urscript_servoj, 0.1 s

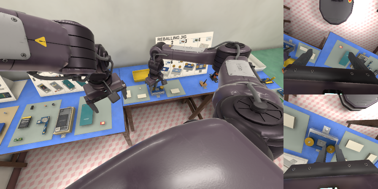R joints 71 60 -88 87 -75 -9 110, 480 -353 50, 0 0 -100, -10 100 0, 25. L joints 150 -5 -127 111 -29 42 -151, 372 -53 278, 0 0 -100, 0 100 0, 110. Torso joints 763. Camera 117 -40 663, 48 -29 -82, -52 -85 0
servoj([1.2425, 1.0430, -1.5352, 1.5184, -1.3125, -0.1518, 1.9237]) # right
rq_move(197) # right
servoj([2.6116, -0.0845, -2.2224, 1.9321, -0.5066, 0.7400, -2.6329]) # left
rq_move(0) # left
set_torso([0.763])

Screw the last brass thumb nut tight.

servoj([1.2425, 1.0391, -1.5342, 1.5125, -1.3143, -0.1492, 1.9260]) # right
rq_move(174) # right
servoj([2.6108, -0.0857, -2.2226, 1.9308, -0.5066, 0.7406, -2.6331]) # left
